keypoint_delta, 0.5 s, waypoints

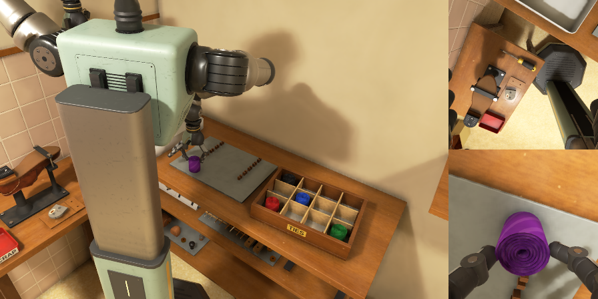R -99 878 1159, 1 100 -1, -97 1 24, 47, tips 0 -33 145, 23 104 128, 0 32 147, -23 104 128. L -513 445 1219, 0 100 0, 98 0 -22, 126, tips 0 76 145, 23 -74 147, 0 -74 147, -23 -74 147. Base. Camera 951, 2 58 81, 100 -4 0

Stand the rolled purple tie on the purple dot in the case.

R500490500486500503516499495t500508498i500500500m500487497r500500500 L500500500 B500500500
